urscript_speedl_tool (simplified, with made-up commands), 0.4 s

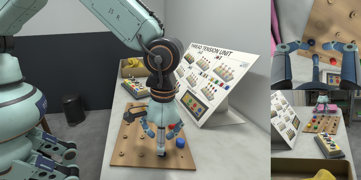R 59 306 286, 0 100 1, 18 0 98, 38, tips 0 -27 133, 24 13 132, -23 14 133. Camera 1118, -2 43 90, 100 5 0

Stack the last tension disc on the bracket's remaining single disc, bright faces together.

speedl(in_tool([-0.009, -0.026, 0.031, 0.00, 0.00, 0.00]), a=5)
rq_move(186)
set_thumb([0.000, 0.000, 0.000])
set_index([0.000, 0.000, 0.000])
set_middle([0.000, 0.000, 0.000])
